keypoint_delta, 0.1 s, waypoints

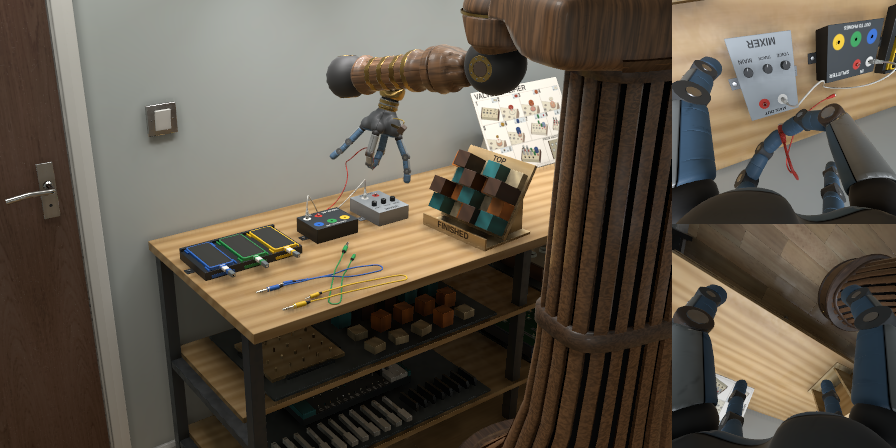R 885 655 2240, 0 100 0, -93 0 -38, 195, tips 0 -110 179, 109 0 179, 0 109 179, -109 0 179. L 99 803 2311, -26 95 -17, -30 -25 -92, 4, tips 0 10 163, 115 0 177, 1 -13 163, -124 0 174. Base. Camera 938, 0 39 92, 100 1 0

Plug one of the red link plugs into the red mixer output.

R499500499501499501501499501t500500500i500500500m500500500r500500500 L508511499503504511500500503t500486488i500500500m500524479r495500497 B500500500
